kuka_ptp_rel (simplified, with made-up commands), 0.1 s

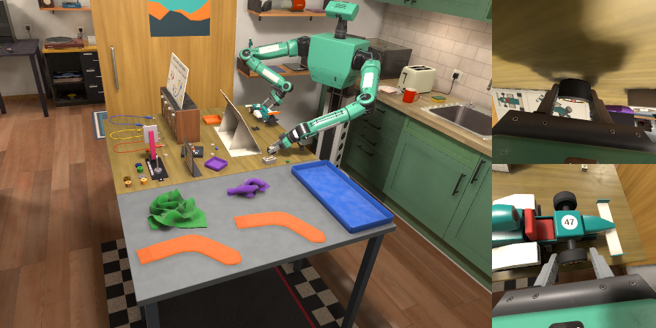R joints 73 47 -123 137 -157 105 119, 392 -285 47, 49 -45 -75, -37 -88 29, 55. L joints 69 29 -95 62 118 -25 -49, 784 106 20, 42 -64 -65, 83 55 1, 51. Torso joints 712. Base. Camera 2180 1168 954, -64 -57 -51, -69 72 6

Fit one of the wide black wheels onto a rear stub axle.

R: PTP_REL {A1 -0.03, A2 -0.02, A3 0.00, A4 0.05, A5 -0.01, A6 0.07, A7 0.04}
L: GRIP(41.4)
